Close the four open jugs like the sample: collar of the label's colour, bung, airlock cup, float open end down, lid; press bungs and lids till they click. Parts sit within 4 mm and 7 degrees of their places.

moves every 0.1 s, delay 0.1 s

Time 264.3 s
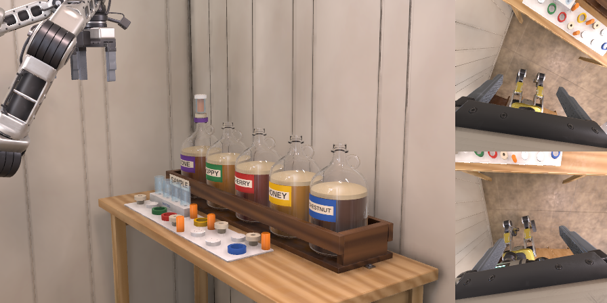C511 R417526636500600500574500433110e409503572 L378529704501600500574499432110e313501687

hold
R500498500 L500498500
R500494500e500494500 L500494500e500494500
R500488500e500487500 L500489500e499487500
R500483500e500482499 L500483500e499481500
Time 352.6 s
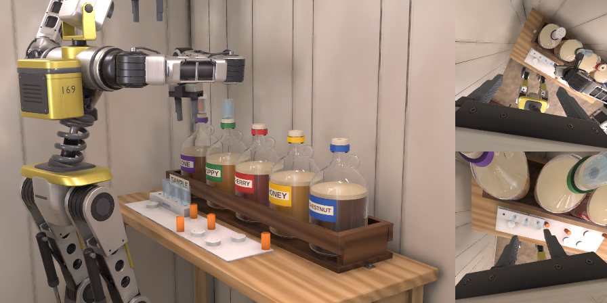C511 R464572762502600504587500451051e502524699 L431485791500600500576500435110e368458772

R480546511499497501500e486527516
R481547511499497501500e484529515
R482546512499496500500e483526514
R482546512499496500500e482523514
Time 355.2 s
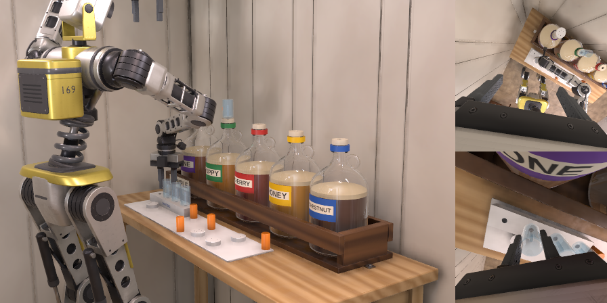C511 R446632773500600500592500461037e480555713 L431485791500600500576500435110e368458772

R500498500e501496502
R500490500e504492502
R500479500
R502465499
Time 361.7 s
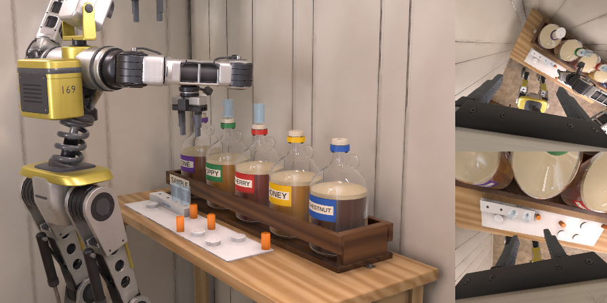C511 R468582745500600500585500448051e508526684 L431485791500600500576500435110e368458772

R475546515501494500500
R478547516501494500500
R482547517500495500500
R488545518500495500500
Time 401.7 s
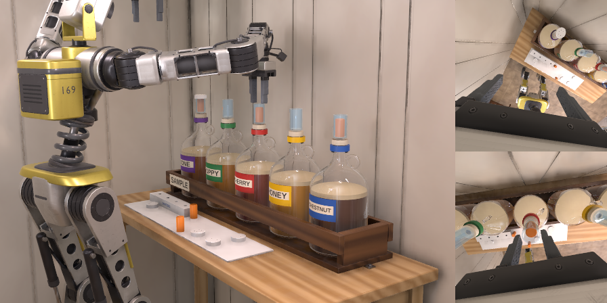C511 R525551726500600500562500422039e511513657 L431485791500600500576500435110e368458771

R472495490500499500500
R462503488500497500500
R457515489500497501500e498502484
R457525492500497501500
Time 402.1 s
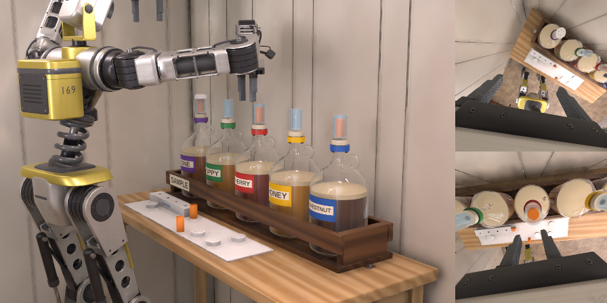C511 R514550722501600500564499423039e510513652 L431485791500600500576500435110e368458771

R460533496500496501500
R465539499500496501500
R469542501500496500500
R471543503500495500500
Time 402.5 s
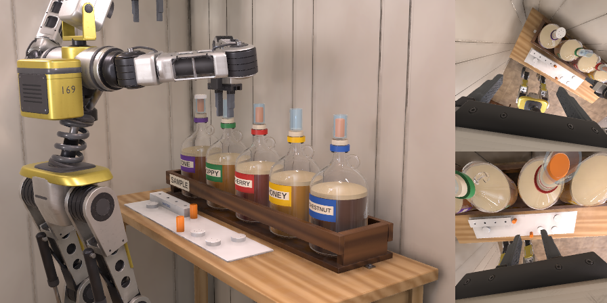C511 R497563720500600500568500427039e510516649 L431485791500600500576500435110e368458771

R474545505500495501500
R476546507500495501500
R478546508500495500500e502515518
R480547509500495500500e501515521
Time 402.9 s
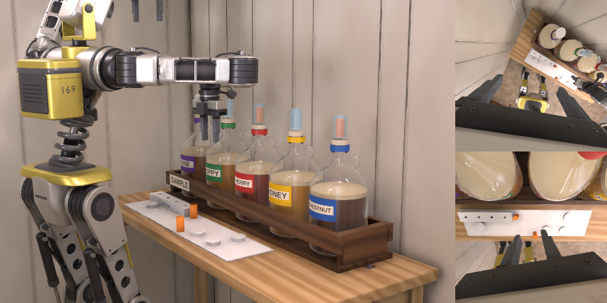C511 R484586722500600499574500432039e511525657 L431485791500600500576500435110e368458771

R483547510501495500500
R484548511501496500500
R486548512500496500500
R487548512500496500500
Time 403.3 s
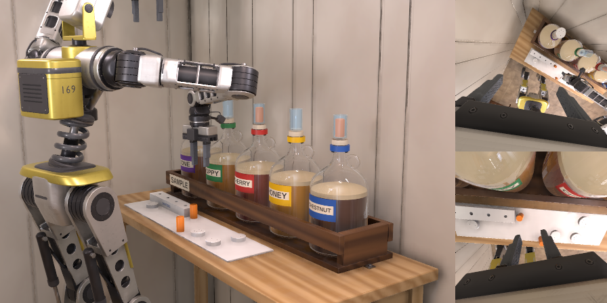C511 R477604726500600500578500437039e510532665 L431485791500600500576500435110e368458771

R489546513501496500500
R491542513501496500500
R493534510500497500500e492517517
R495524507500498500500e494510513
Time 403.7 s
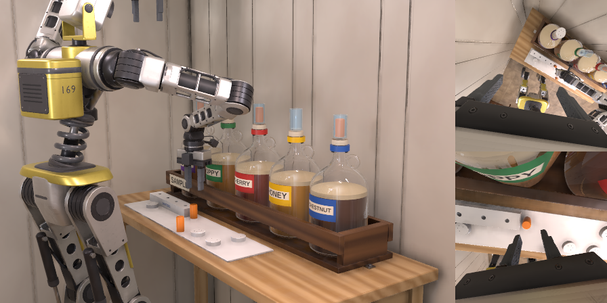C511 R472625732500600500582500442039e507543675 L431485791500600500576500435110e368458771

R498512504
R500503501501499500500
R500500500
hold
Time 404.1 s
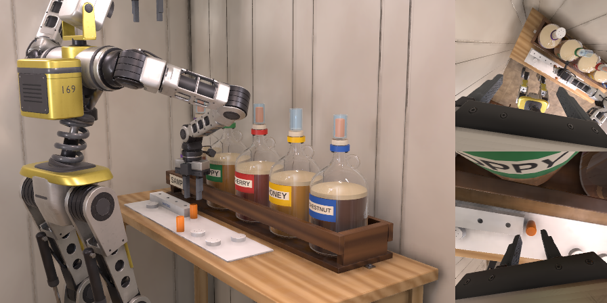C511 R471631734500600500583500444039e505546678 L431485791500600500576500435110e368458771

hold
hold
R500509500
R501517500
R501517500
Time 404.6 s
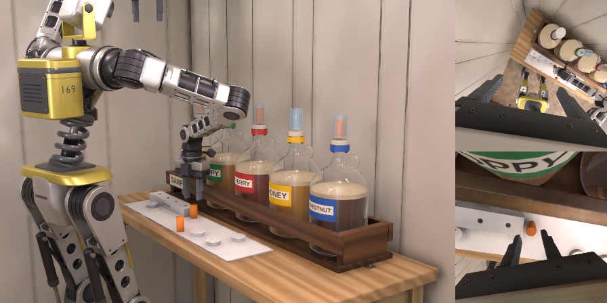C511 R471633734500600500583500444039e505547678 L431485791500600500576500435110e368458771

R500512500
R499506500
hold
hold
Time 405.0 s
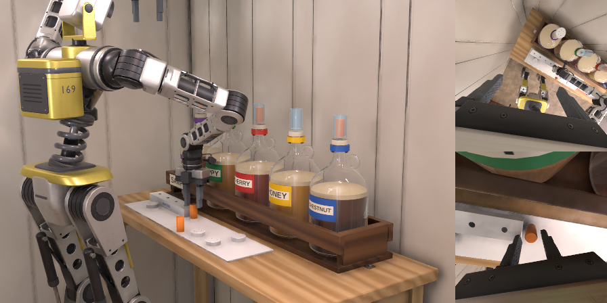C511 R471638734500600500583500444039e504550679 L431485791500600500576500435110e368458771

R500500500500500500475
hold
hold
hold
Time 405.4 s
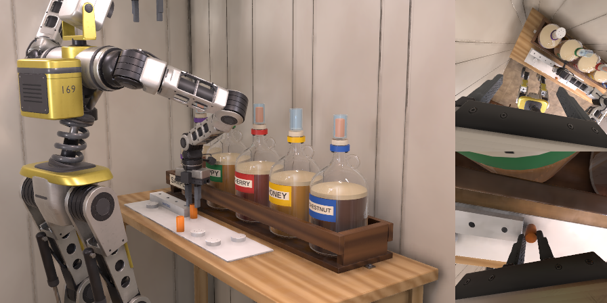C511 R471638734500600500583500444024e504550679 L431485791500600500576500435110e368458771

R500498500
R500490500
R501479499
R502467499
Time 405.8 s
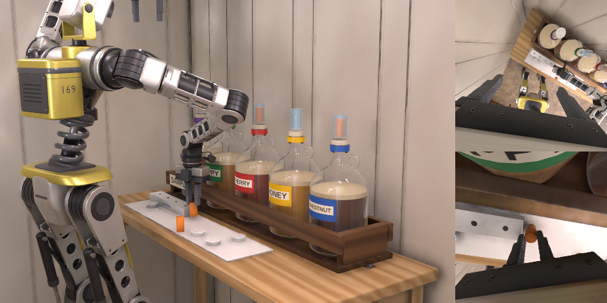C511 R471635734500600500583500444024e504549679 L431485791500600500576500435110e368458771

R503458498e510477493
R503452499e509475494
R503449499e508475492
R504448501e506475495
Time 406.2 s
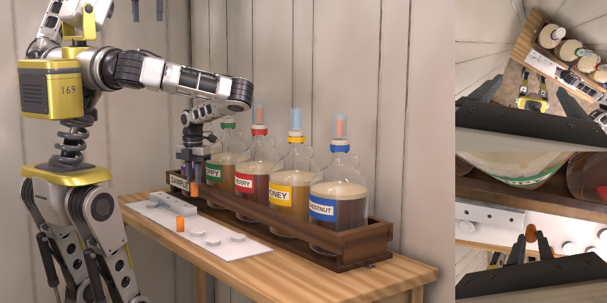C511 R472616733500600501583500444024e508540675 L431485791500600500576500435110e368458771

R504449502e505476496
R505449504e504476497
R506449505e503477498
R506449506e502476500
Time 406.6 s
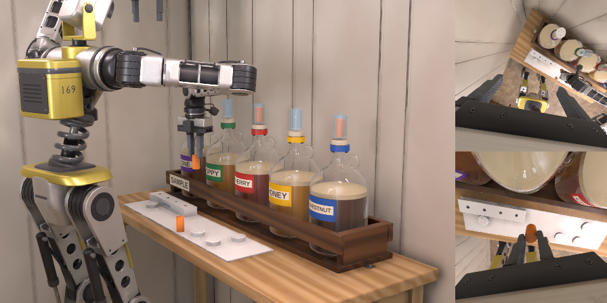C511 R474593734500600501583500444024e510529673 L431485791500600500576500435110e368458771

R507450507
R508450510
R509450511
R511451513
